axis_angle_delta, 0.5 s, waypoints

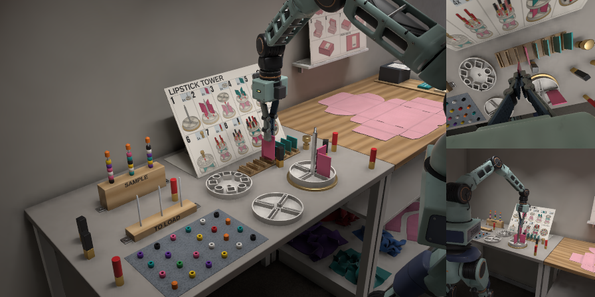R 536 -320 865, -1 1 -100, -42 -91 -1, 3. Base. Camera 148 854 1408, 38 -82 -43, -91 -41 -3

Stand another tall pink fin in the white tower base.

position: -9.7 -0.7 0.9; rotation: 0.33 0.87 0.36 4.3; gripper: 0.0
